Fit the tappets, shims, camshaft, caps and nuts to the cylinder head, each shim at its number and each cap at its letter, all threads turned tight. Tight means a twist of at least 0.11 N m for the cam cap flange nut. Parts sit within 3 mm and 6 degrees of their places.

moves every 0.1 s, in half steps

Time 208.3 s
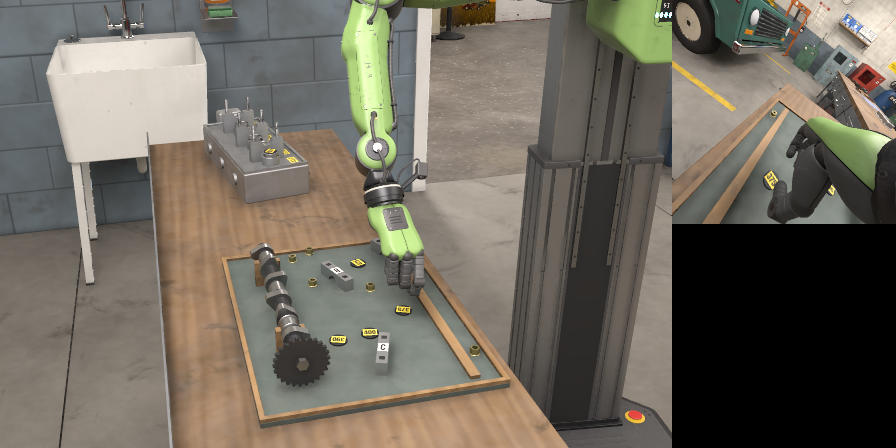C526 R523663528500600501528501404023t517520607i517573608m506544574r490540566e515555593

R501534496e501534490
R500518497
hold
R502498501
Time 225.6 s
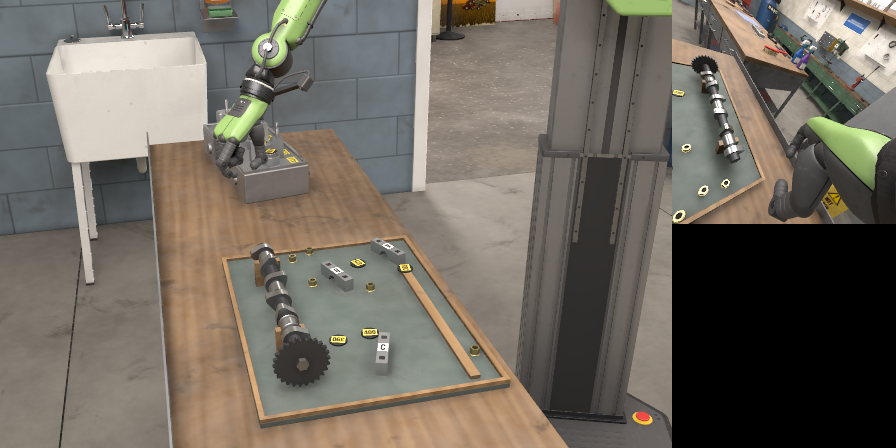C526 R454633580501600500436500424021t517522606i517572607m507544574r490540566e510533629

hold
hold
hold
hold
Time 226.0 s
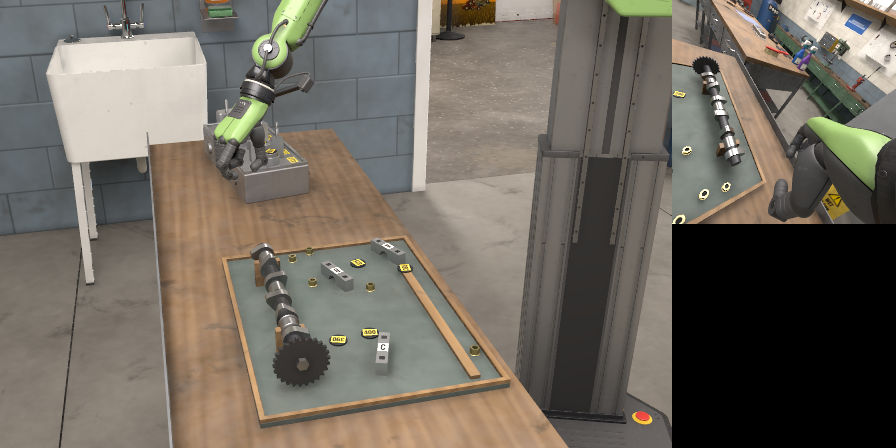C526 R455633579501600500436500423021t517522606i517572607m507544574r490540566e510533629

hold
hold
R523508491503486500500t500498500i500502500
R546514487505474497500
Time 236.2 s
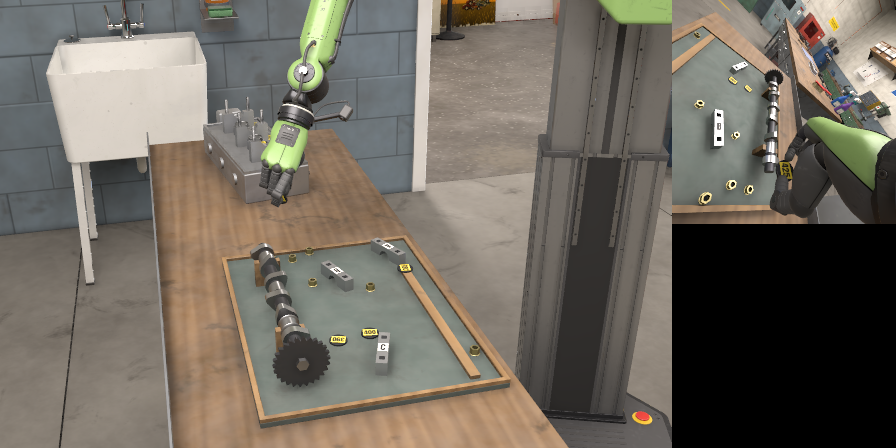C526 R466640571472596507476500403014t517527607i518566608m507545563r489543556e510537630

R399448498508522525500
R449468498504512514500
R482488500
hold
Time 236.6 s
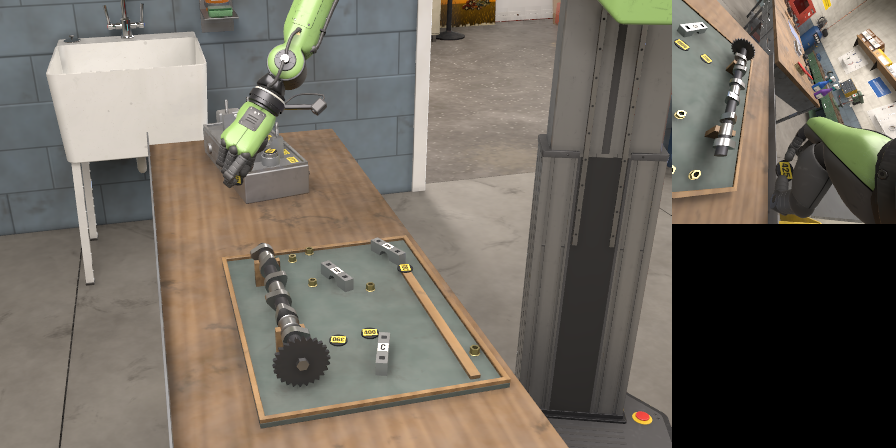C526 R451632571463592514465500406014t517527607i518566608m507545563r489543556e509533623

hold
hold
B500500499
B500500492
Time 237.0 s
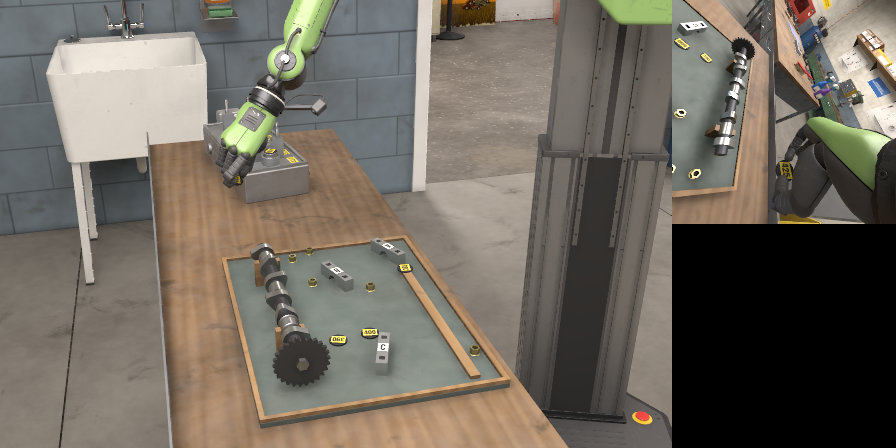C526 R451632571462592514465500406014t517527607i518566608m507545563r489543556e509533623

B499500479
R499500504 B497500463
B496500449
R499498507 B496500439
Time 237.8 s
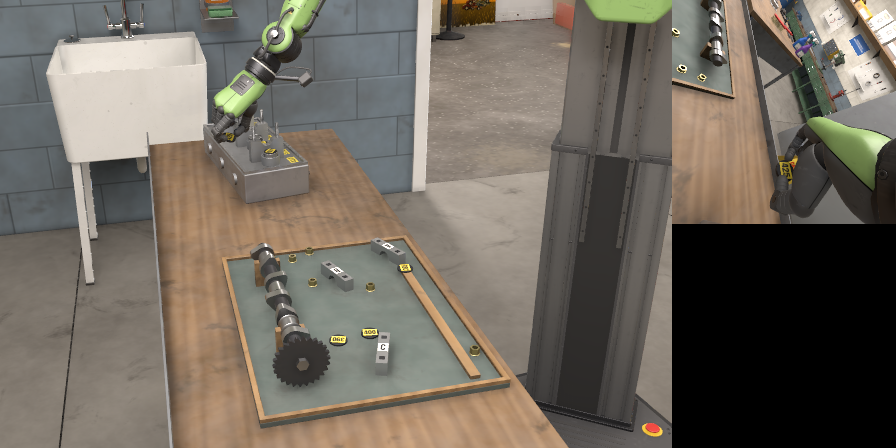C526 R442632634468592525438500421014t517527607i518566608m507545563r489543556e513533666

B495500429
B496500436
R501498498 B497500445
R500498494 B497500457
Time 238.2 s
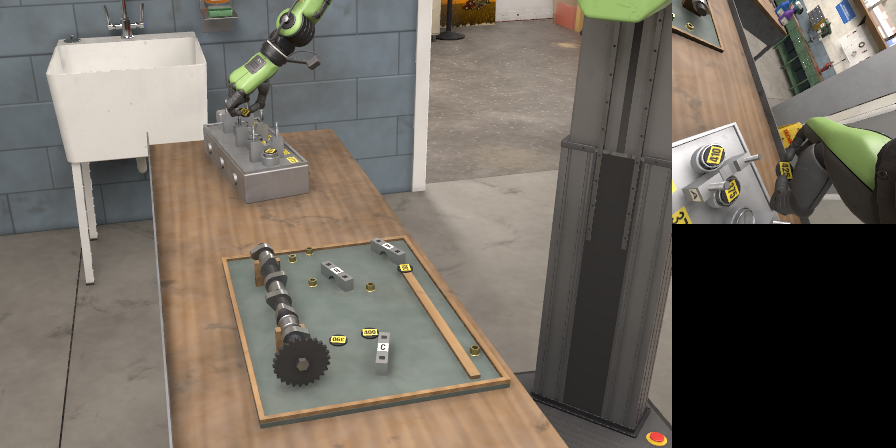C526 R446632674474592530424500434014t517527607i518566608m507545563r489543556e522533691

B498500471
R500498494 B499500486
R501498493
R500500494
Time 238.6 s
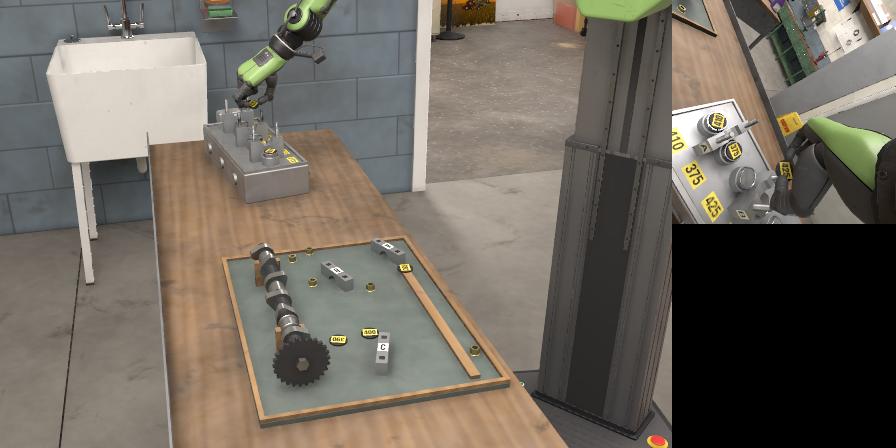C526 R449632685475592532421500439014t517527607i518566608m507545563r489543556e526533698

R500500497
hold
hold
hold
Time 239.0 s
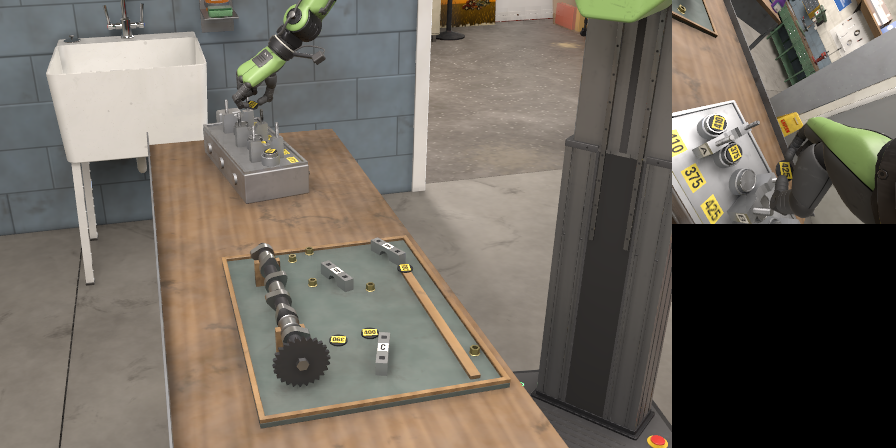C526 R449632684475592532421500439014t517527607i518566608m507545563r489543556e525533697

R500500500498500499500
R500498503497496495500
R500498506492494491500
R503496508489492488500
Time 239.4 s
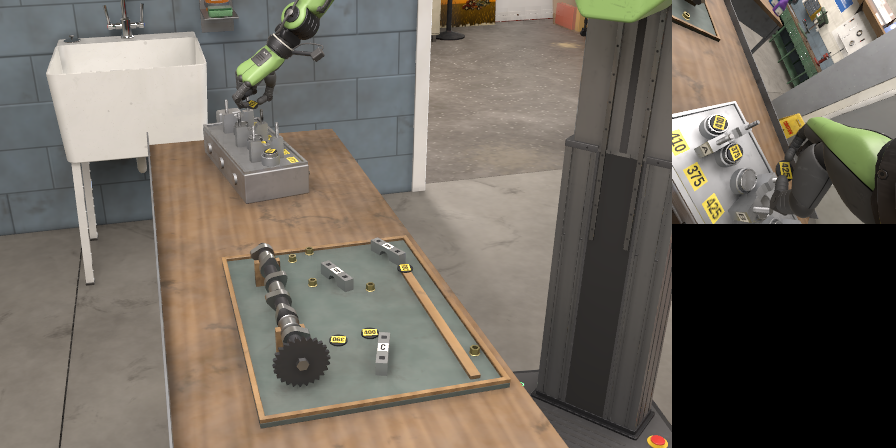C526 R449632684478593529422501437014t517527607i518566608m507545563r489543556e526533697

R503496508491494489500
R503496505495496493500
hold
hold
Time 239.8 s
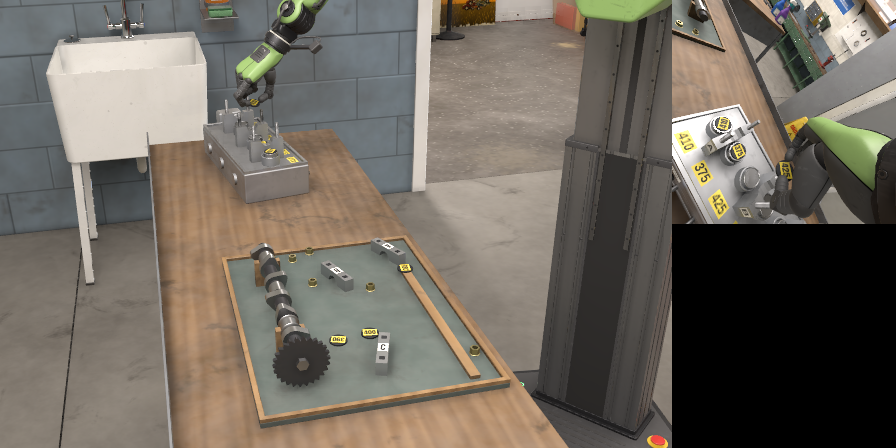C526 R449632685482595524425502434014t517527607i518566608m507545563r489543556e526533698

hold
hold
R500504500
R500516500e502518501
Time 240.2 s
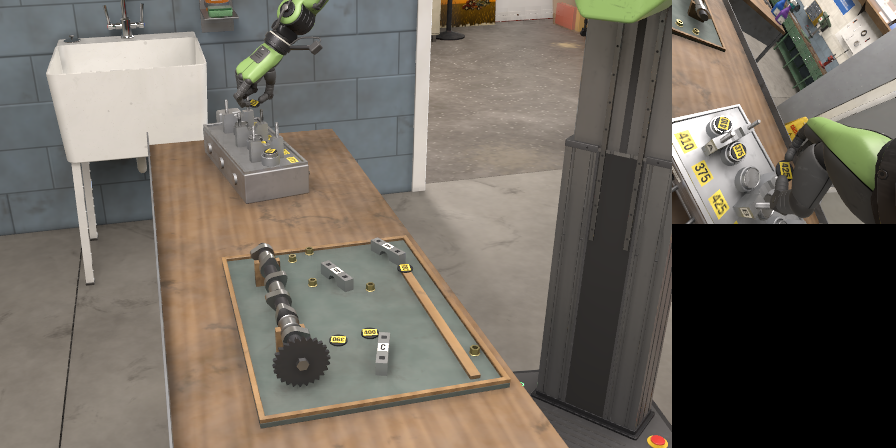C526 R449632685482595524425502434014t517527607i518566608m507545563r489543556e526534698

R500534500e502534501
R500548500e502544501
R498554499e502548501
R498554499e502548501
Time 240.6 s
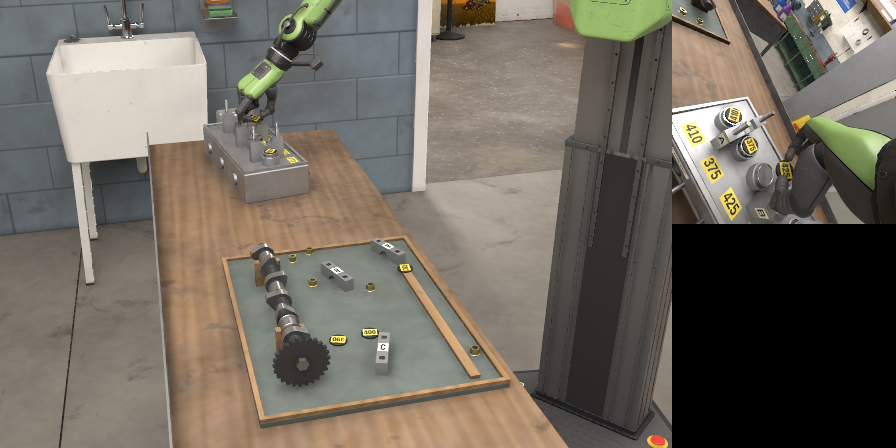C526 R450642685482595524425502434014t517527607i518566608m507545563r489543556e526542698

R497550500e502546501
R496538499e498544499
R496520499
hold
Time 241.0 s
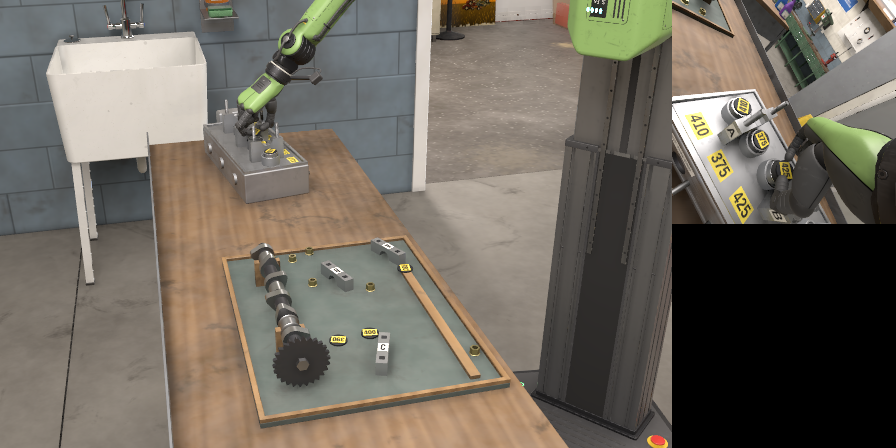C526 R449649685482595524425502434014t517527607i518566608m507545563r489543556e526551698

hold
hold
hold
R501506498505498507500
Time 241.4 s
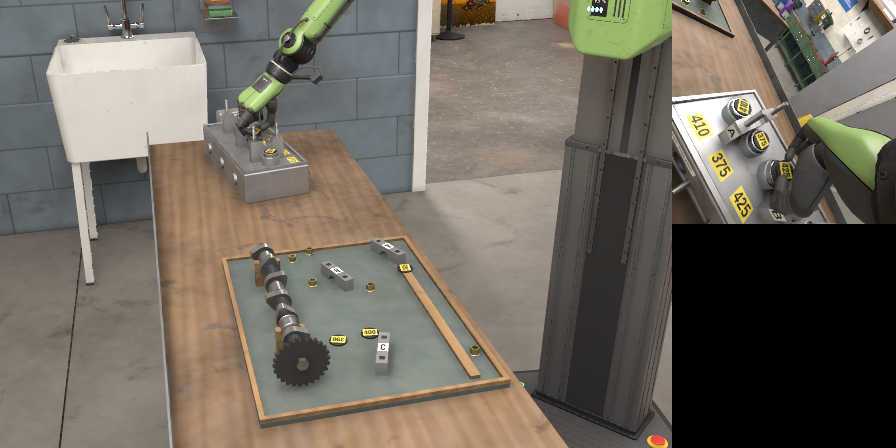C526 R449648685482595524425502434014t517527607i518566608m507545563r489543556e526550698

R501510498511498512500
R501508498511508512500
R501504498508516509500
R503502497505512507500
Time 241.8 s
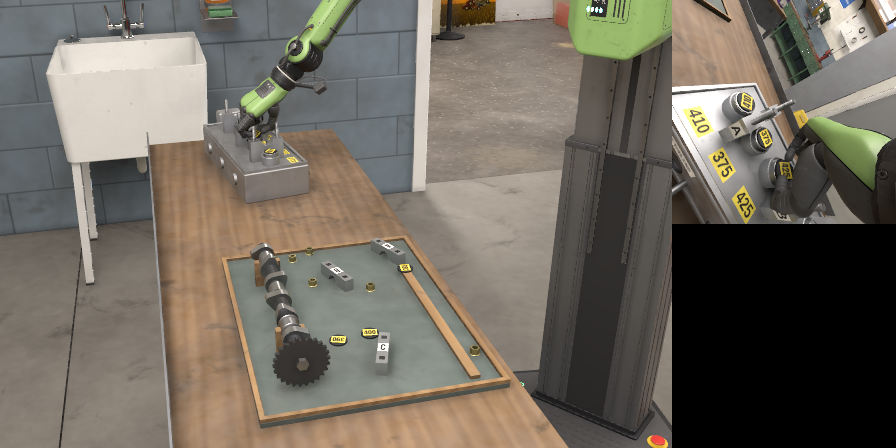C526 R449650685476592532421501439014t517527607i518566608m507545563r489543556e526551698

hold
R503500500498496499500
R504500498497490497500
hold
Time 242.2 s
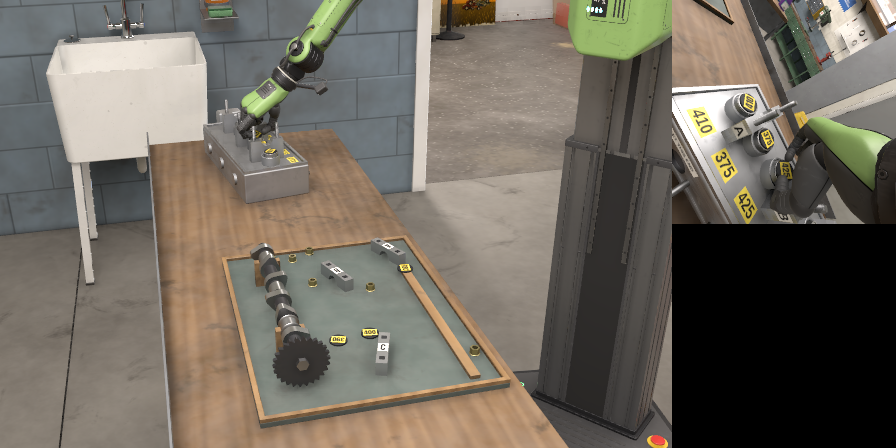C526 R450650685475592531422500437014t517527607i518566608m507545563r489543556e527551699

Rt500503498i501495498
Rt500501499i500498499
Rt500499500i500501500
Rt500497500i500502500
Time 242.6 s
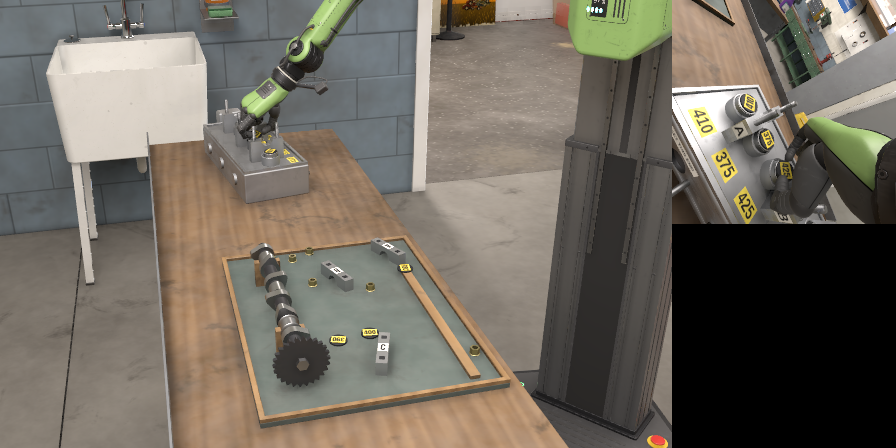C526 R450650685475592530423500436014t517527607i517566608m507545563r489543556e527551699

Rt500496500i500504500
Rt499496500i499505500m500499504r500499503
Rt500498500m500500506r501498506
Rm500500506r501497507
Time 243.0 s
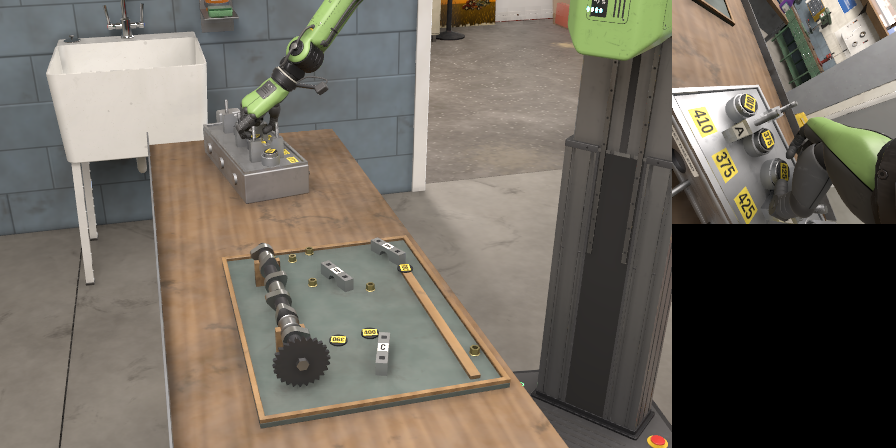C526 R450650685475592530423500436020t516522607i517571608m507544568r490541560e527551699

Rm500500506r501498506
Rm500499505r500500505
Rr500500503
hold
Rm500500501
hold
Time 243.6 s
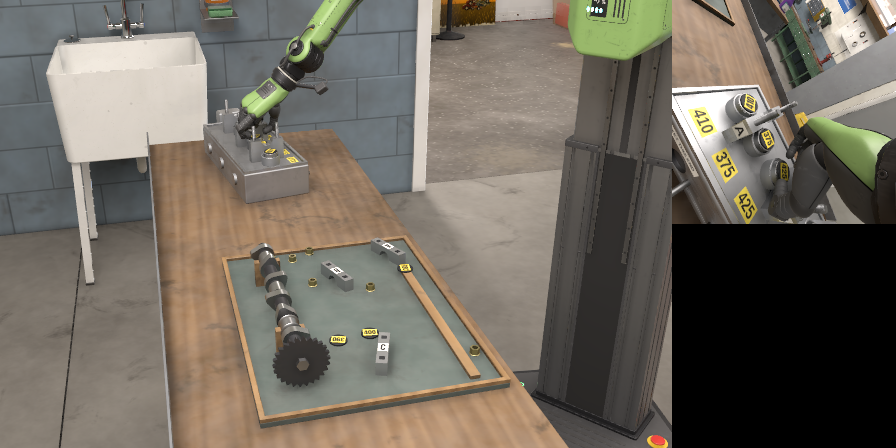C526 R450650685475592530423500436020t517522607i517571608m507543574r490540566e527551699

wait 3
R499498502
hold
R500500500
hold
R501496498
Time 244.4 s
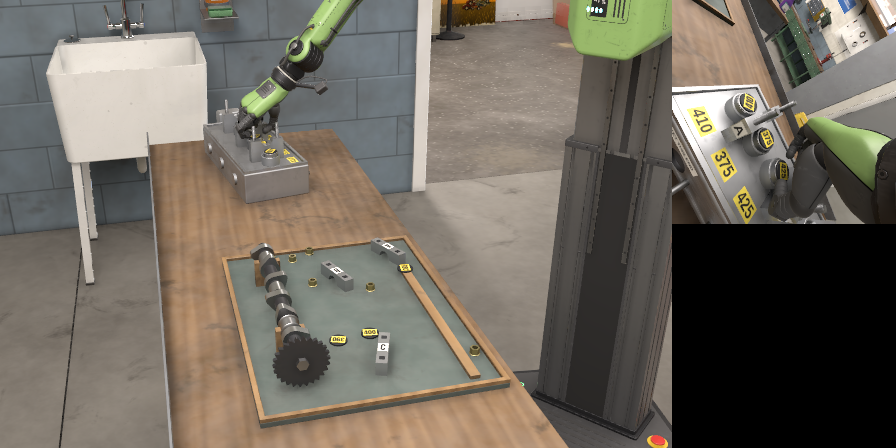C526 R450650685475592531423500436020t517522607i517571608m507543574r490540566e527551699

R501482498e502484501
R500466500e500466500
R503450500e500458500
R503444500e498454499
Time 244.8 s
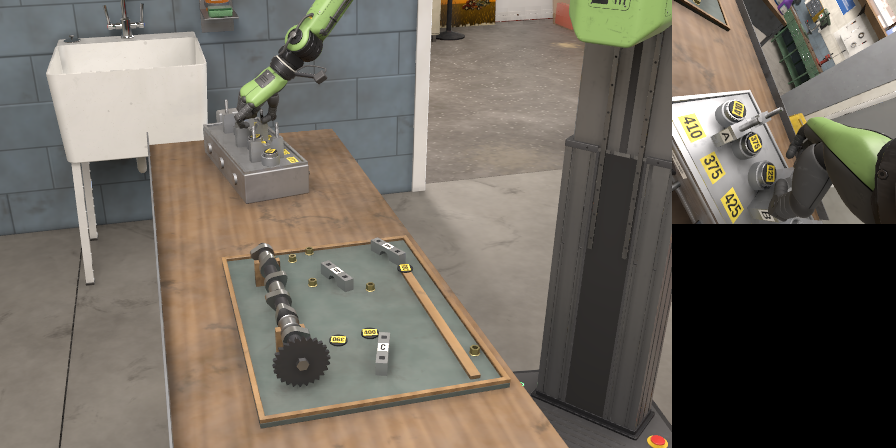C526 R449643685475592530423500436020t517522607i517571608m507543574r490540566e527545699

R503444500e498454499
R504448501e500454500
R507456501e502456501
R507472501e503470503
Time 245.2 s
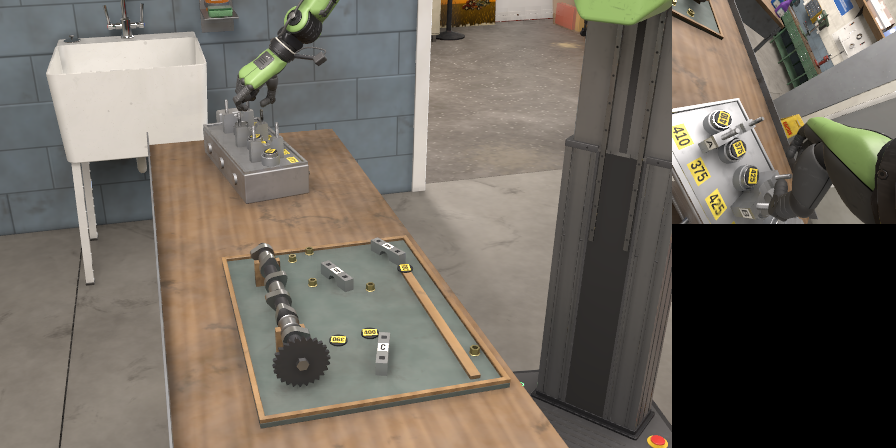C526 R449633685475592530423500436020t517522607i517571608m507543574r490540566e527535699

Re502490501
R500500500
hold
hold
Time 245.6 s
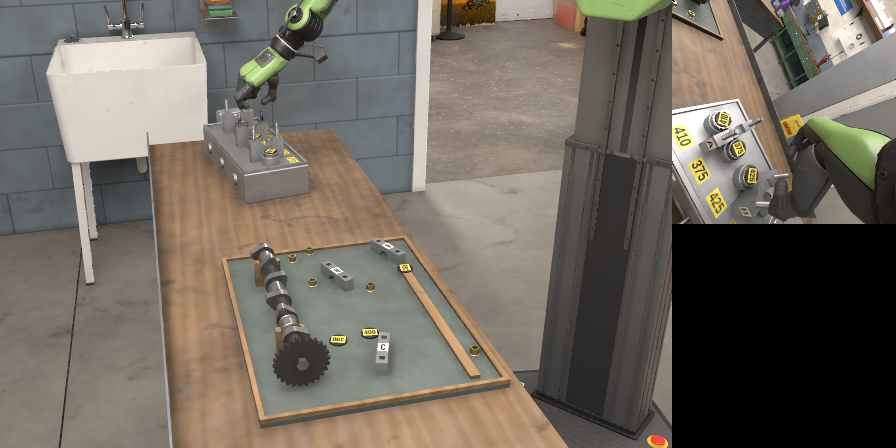C526 R450633685475592530423500436020t517522607i517571608m507543574r490540566e527534700

hold
B502500503
B505500512
B511500524
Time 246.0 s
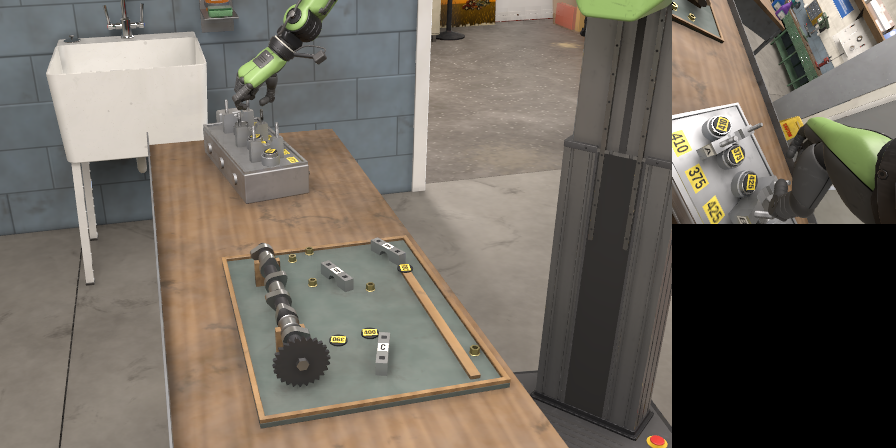C526 R448632681474592530424500435020t517522607i517571608m507543574r490540566e526534698

R497500495 B517501537
R495502490 B522501548
R496500489 B526501557
B530502564
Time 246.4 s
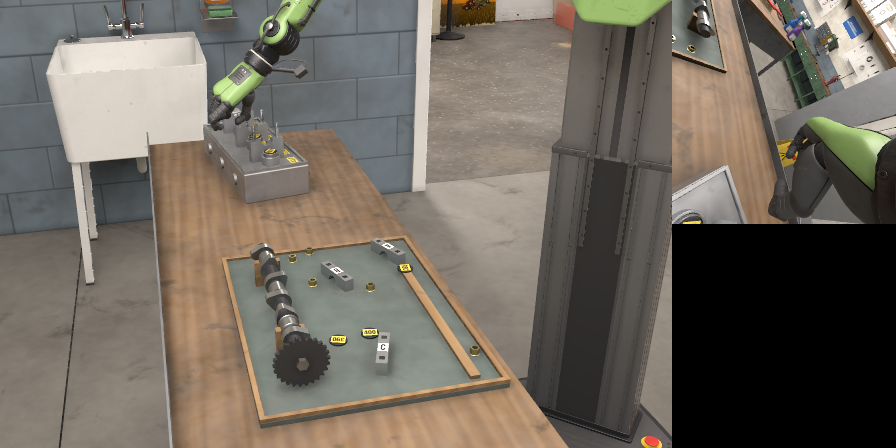C526 R438633643470592526435500424020t517522607i517571608m507543574r490540566e514534675

B533502572
B535503576
R501500496 B536503578
B537503579
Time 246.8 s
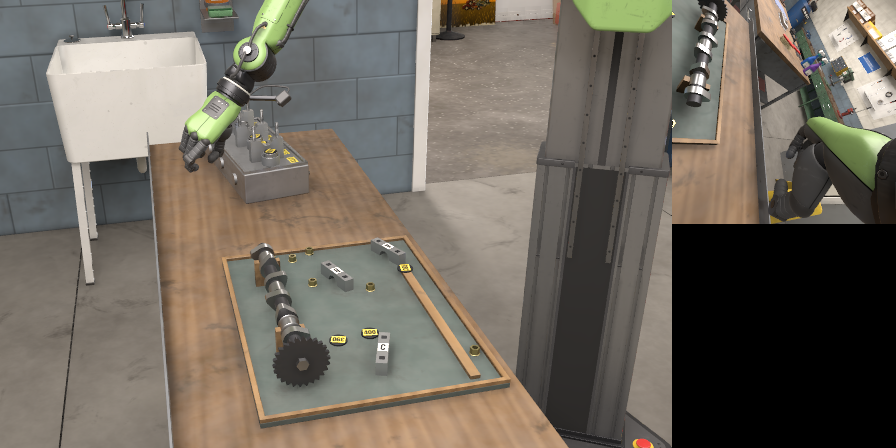C526 R434633584465592519454500411020t517522607i517571608m507543574r490540566e500534633

B536503577
B535503574
B532502568
B529502562
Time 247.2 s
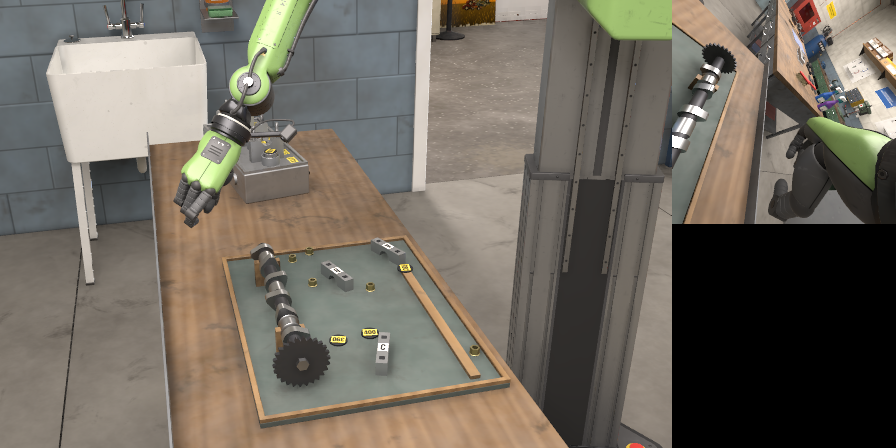C526 R442633529462592511473501404020t517522607i517571608m507543574r490540566e497534589

B525502555
R500498503 B521501546
R500498503 B516501533
R499498507 B511501522
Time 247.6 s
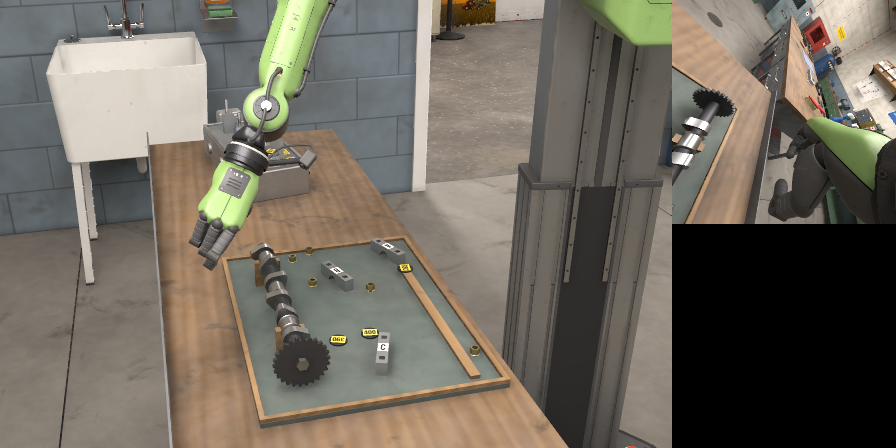C526 R452633500461592507485501401020t517522607i517571608m507543574r490540566e499534562

B505501511
R498500506
R498500506
hold
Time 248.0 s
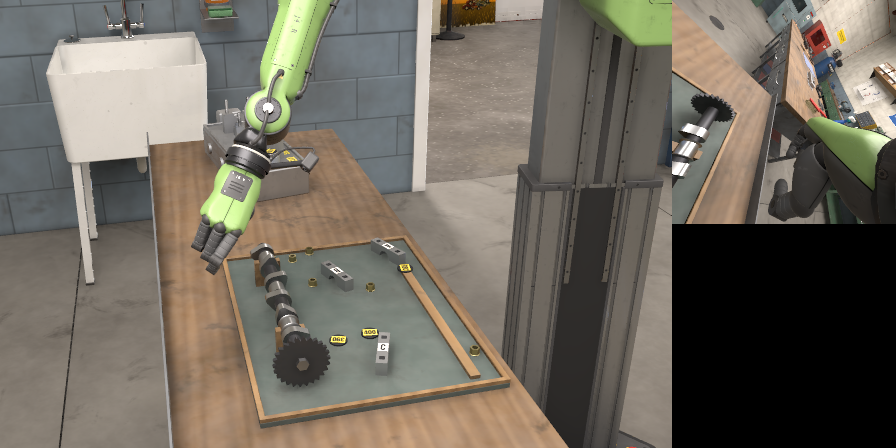C526 R453633497461592506487500401020t517522607i517571608m507543574r490540566e500534559

hold
hold
hold
hold
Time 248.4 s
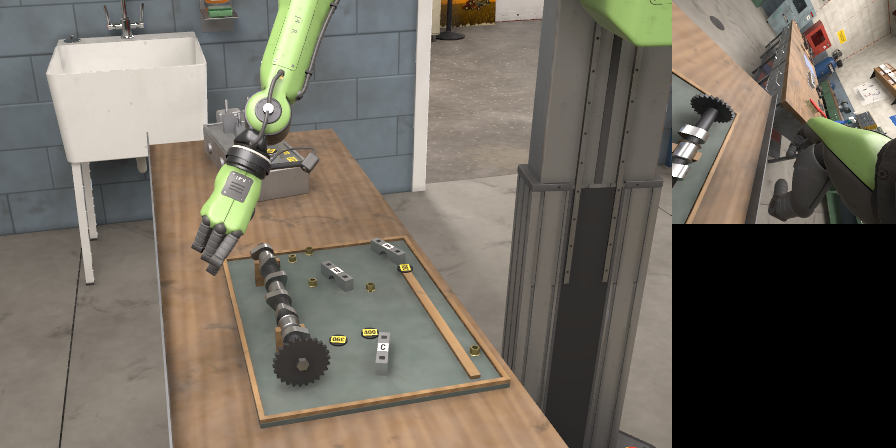C526 R453633496461592505487500401020t517522607i517571608m507543574r490540566e500534559

hold
R528516508502490491500t500498500i500502500 B500500500
R555530513507480482500
R567534518507476480500
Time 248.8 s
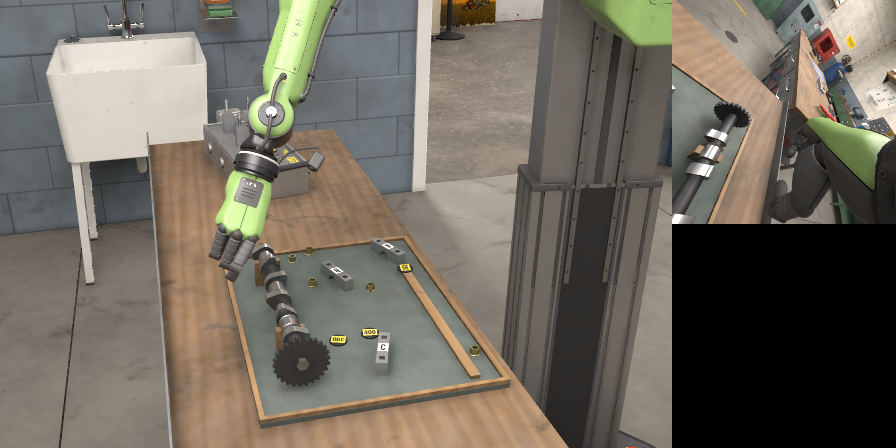C526 R458636498466594505494503400022t517521607i517573608m507543574r490540566e500535561

R570532520507476480500
R571530522505476478500
R572524520504474477500
R571520519501474477500
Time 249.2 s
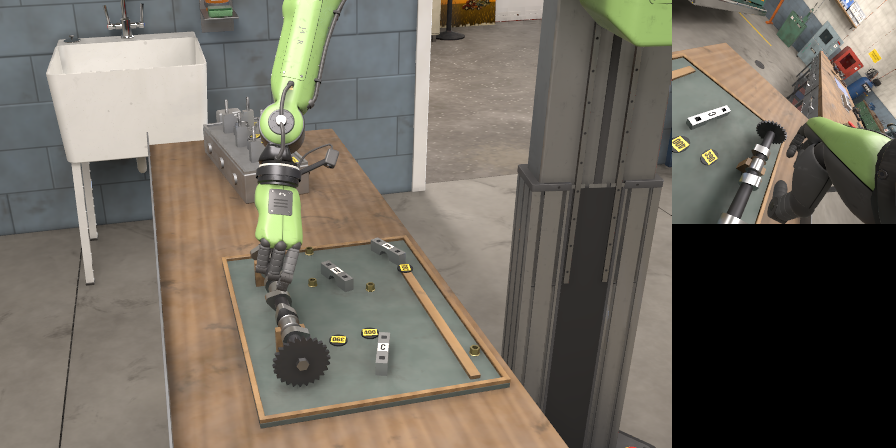C526 R476643502482598504516506401023t517520607i517573608m507543574r490540566e500537564

R571518519500476479500
R571514522500476479500
R568510522500476479500
R557506517499480483500
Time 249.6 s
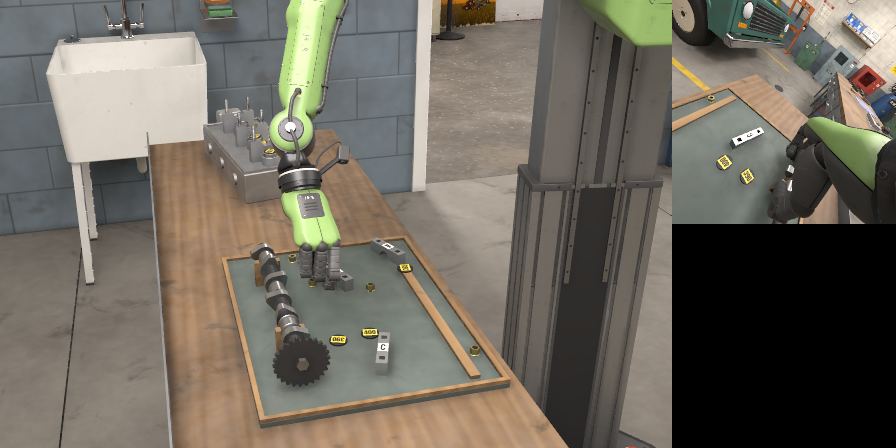C526 R491646507497600501533502406023t517520607i517573608m507543574r490540566e499540567

R542502512498486487500
R523500507499492492500
hold
hold
hold
